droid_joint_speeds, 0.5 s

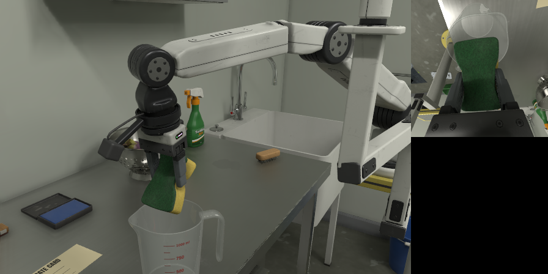R joints -63 53 46 -5 90 152, 388 514 1120, 1 -17 -99, 100 3 0, 43. Camera 32 937 1374, 52 -79 -32, -83 -56 1

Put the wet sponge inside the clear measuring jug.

[0.00, 0.05, 0.14, 0.00, -0.18, 0.02, 0.40]
